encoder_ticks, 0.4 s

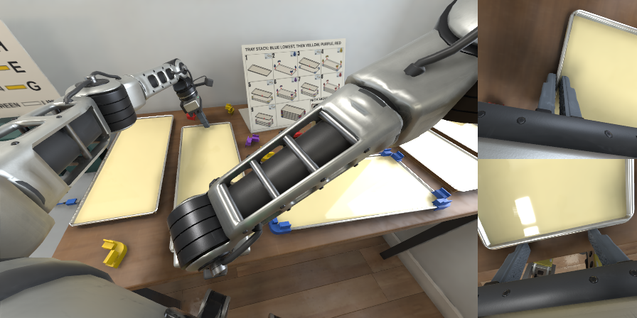R joints 109 -16 -110 119 -96 62 108, 209 99 895, 17 8 -98, 46 -89 0, 86. L joints 83 28 -88 24 -72 80 -68, 623 317 900, 10 -33 -94, -88 -46 8, 8. Torso joints 406. Base. Camera 117 24 1281, 67 21 -71, 29 -96 0
3293,1867,795,3397,954,2754,3277,86,2991,2371,1052,2325,1234,2960,1269,8,406,0,0,2048

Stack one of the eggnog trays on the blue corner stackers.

3299,1870,792,3386,938,2754,3277,86,2987,2373,1054,2339,1241,2977,1271,0,406,0,0,2048
